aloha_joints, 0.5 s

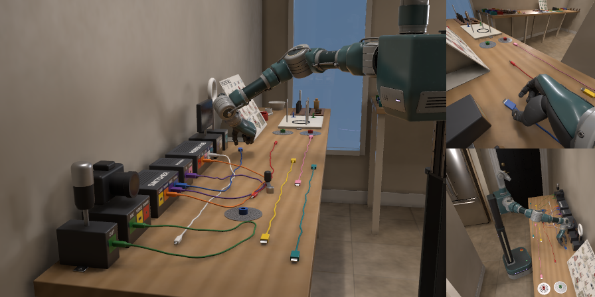R joints 88 65 -122 68 -108 95 9, 415 -620 42, 9 -51 -86, -99 -16 -1, 18, tips 14 24 124, 15 71 125, 6 44 74, -10 41 66, -21 39 59. Torso joints 739. Base. Camera 708 1234 454, -11 -97 -23, -99 12 -2
[1.544, 1.133, -2.127, 1.186, -1.881, 1.662, 0.149, 0.19, 0.014, 0.024, 0.124, 0.015, 0.071, 0.125, 0.006, 0.044, 0.074, -0.010, 0.041, 0.066, -0.021, 0.039, 0.059, 0.739, 0.000, 0.000, 0.000]

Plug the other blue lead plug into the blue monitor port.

[1.458, 1.083, -2.125, 1.067, -1.860, 1.575, 0.109, 0.18, 0.015, 0.024, 0.124, 0.015, 0.070, 0.125, 0.006, 0.044, 0.074, -0.010, 0.041, 0.065, -0.021, 0.039, 0.059, 0.739, 0.000, 0.000, 0.000]
